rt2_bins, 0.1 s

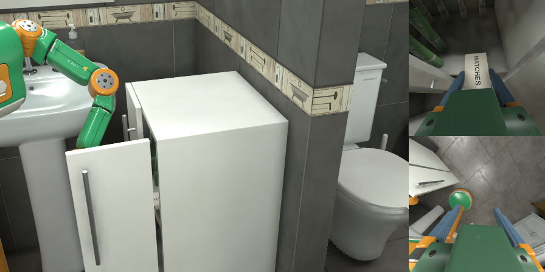R 346 -253 1098, 0 0 -100, 0 -100 0, 80. L 372 230 708, 44 53 -72, 73 -68 -6, 57. Camera 997 -604 1456, -42 78 -47, 88 47 0

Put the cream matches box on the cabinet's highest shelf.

0 128 128 128 128 128 128 0 138 136 124 127 124 129 81
